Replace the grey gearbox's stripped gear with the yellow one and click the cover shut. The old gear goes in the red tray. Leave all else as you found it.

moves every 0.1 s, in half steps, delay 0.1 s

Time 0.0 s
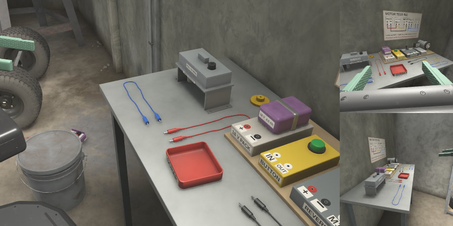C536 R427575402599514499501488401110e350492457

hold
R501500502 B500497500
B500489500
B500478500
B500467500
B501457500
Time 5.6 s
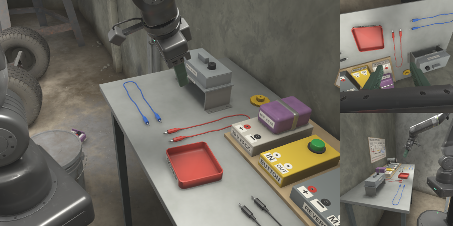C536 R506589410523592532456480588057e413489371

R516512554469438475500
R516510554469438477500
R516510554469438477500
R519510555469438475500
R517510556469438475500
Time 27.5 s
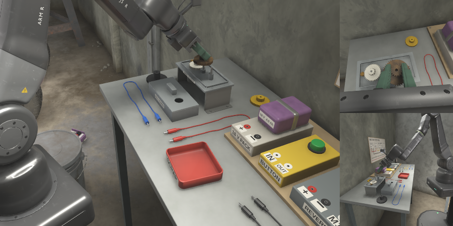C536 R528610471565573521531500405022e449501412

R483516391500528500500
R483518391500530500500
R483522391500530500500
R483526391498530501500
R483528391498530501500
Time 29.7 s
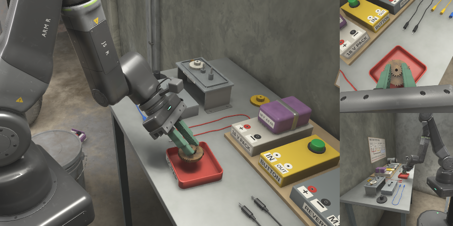C536 R516634396563572471458500409022e465503398

R509536496
R504532498
R500526500
R497522499501500502512
R497514499
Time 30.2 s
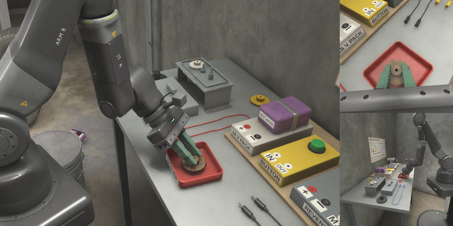C536 R518642396563573471458500409022e475510400

hold
hold
R498500501
hold
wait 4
R500480500
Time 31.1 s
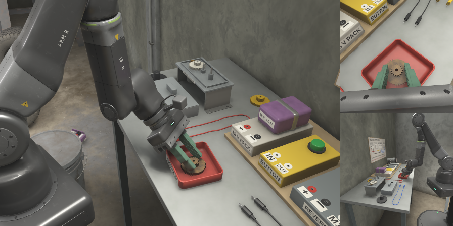C536 R517644396562573472458500409034e477511400

R503458505500498500510
R516448526501492502500
R536450549502484504500
R552460570503478505500
R557470580502476508500
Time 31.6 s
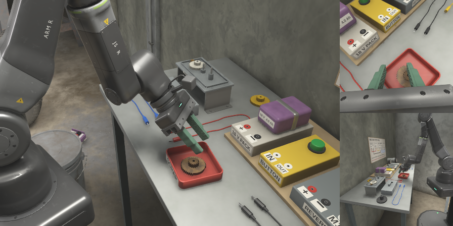C536 R523633403563575477466500406044e466504398

R559478585502474510500
R562484586502474510500
R561490584502474508500
R559492585502474508500
R559494585502474508500
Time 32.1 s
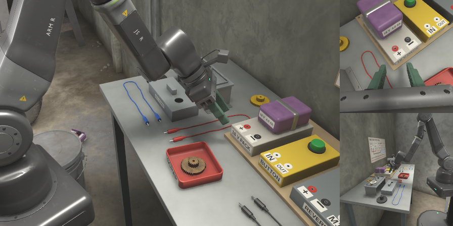C536 R540629426559580493489500401044e465505403

R561496584500476509500
R560498582500476509500
R558502583500476509500
R558504581500476509500
R558508581498476510500
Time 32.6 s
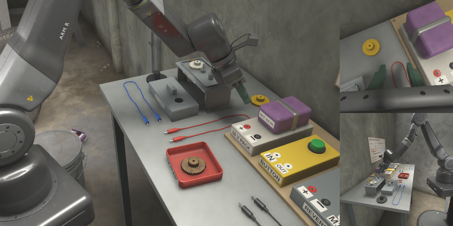C536 R557629449552585506511500401044e470512414

R555516580497476508500
R551522576499478507500
R539524555498484505500
R522524534499490503500
R509514515
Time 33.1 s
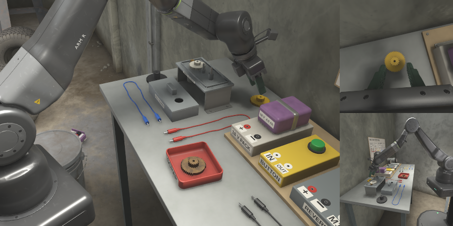C536 R570635468544589513529500404044e480525425

hold
hold
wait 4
R497498497
hold
hold
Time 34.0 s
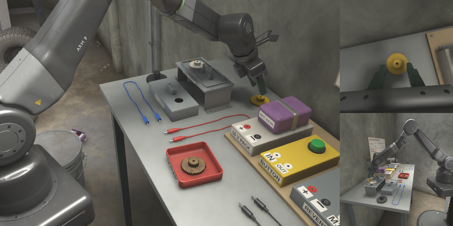C536 R571636469544589514530500405044e481528427

hold
R510510502
R520520504
R519530502
R512530501500498500500
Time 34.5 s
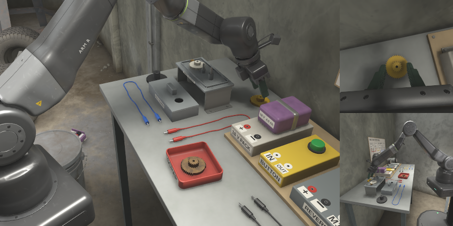C536 R574639470544589514530500405044e483530427

R504528500
R502520499
R500512500
hold
hold
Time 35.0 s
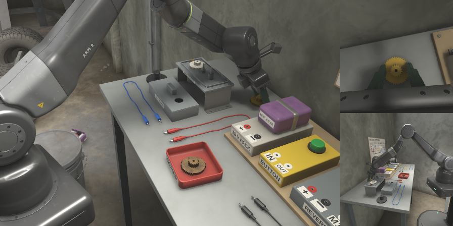C536 R575645470543589514531500405044e486535429

R497496499500500500460
R497498499500500500460
R497498499500500500460
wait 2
R499498498500500500475
R499496498
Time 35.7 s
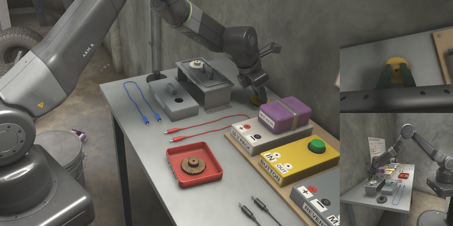C536 R575645470543589514531500405022e486535429

R500482500
R498468501
R497462499
R497468499
R499480498
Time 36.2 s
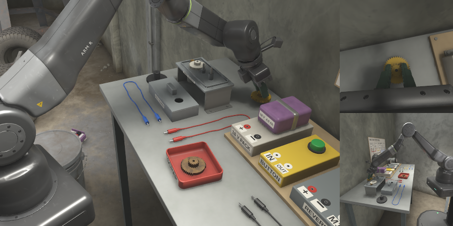C536 R575640470543589514531500405022e484532428

R497492499
hold
hold
R490480502
R477460506
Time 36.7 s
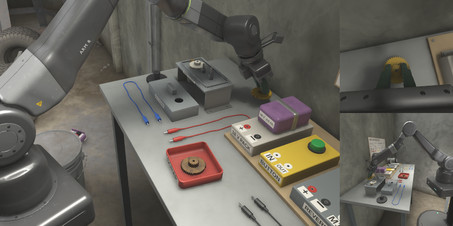C536 R575637470543589514531500405022e484531427

R455444512500498500500
R436436519500496500500
R425434524500494500500
R420438526500494500500
R417444525500494500500
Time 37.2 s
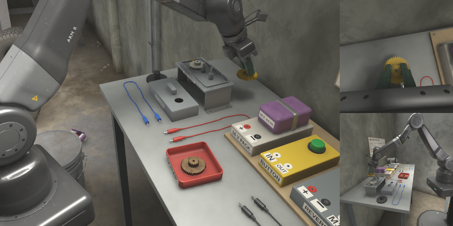C536 R560622475543589516534500406022e472519425

R415448526500494500500
R413454527501494502500
R411464528501494502500
R417488525500494500500
R430512521500494500500
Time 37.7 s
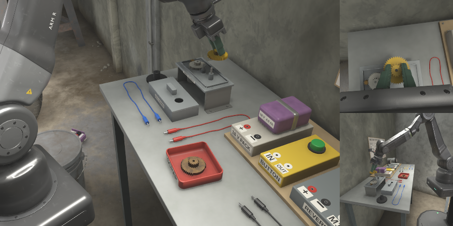C536 R537610483542589518539500408022e456508421

R458530513
R484536503
R495524498
R498506496500498500500
hold
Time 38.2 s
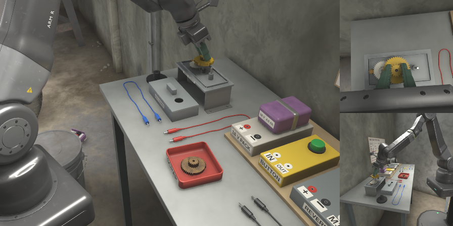C536 R529617485541589519541500409022e453508424

hold
R500508500
R500516500
R499520498
R499520498
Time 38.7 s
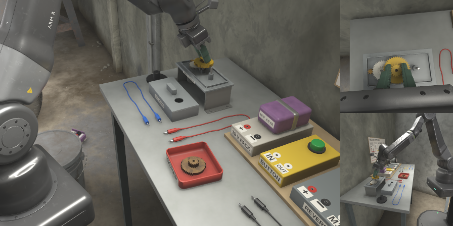C536 R530619485541589519542500409022e453509424

R499522498
R499522498
R499512498
hold
hold
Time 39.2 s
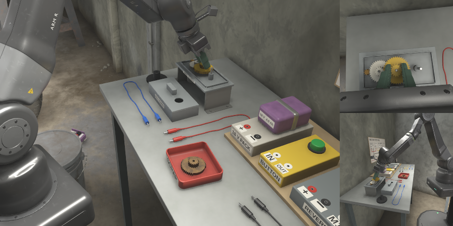C536 R530624485541589519542500409022e455511427

R499502498500500500512
hold
hold
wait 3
R497490499
R497470499
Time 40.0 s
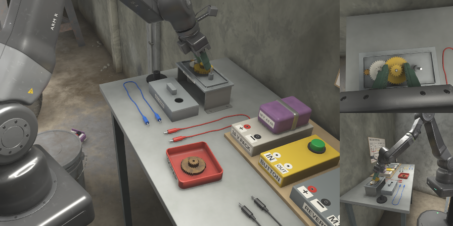C536 R530624485541589519542500409033e455511427

R481462507503500497510
R453470517505500491500
R429492527506500484500
R415510535509498481500
R418522533509498482500
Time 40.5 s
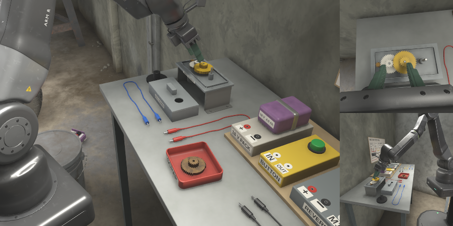C536 R521618489547586521542500409044e448507425

R435522526508498488500
R449520519507498490500
R455518517507498490500
R446524521507498490500
R429536528508498488500
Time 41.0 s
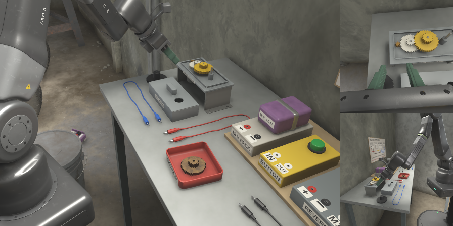C536 R503624496557577527543500410044e443508429

R431542527507498486500
R449540519507498490500
R471528509505498496500
R490512502
hold
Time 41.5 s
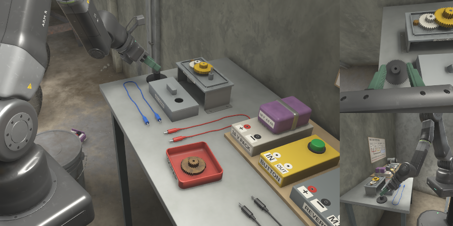C536 R489634502564570532545500411044e440515439

hold
hold
hold
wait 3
R510510502
R516522506
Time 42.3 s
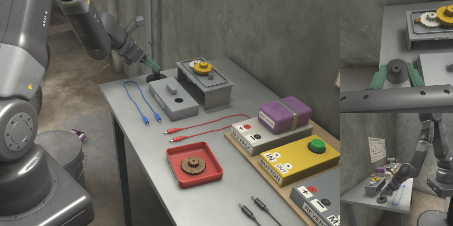C536 R489634502563570532545500411044e441515439

R516530506
R510532502
R504528500
R500522500
R499512498
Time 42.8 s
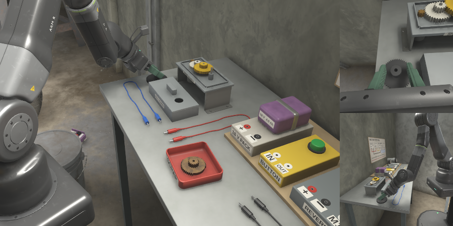C536 R492643504563570532545500411044e445520444

hold
hold
R499498498502500499460
R499498498502500499460
R499498498500500500460
hold
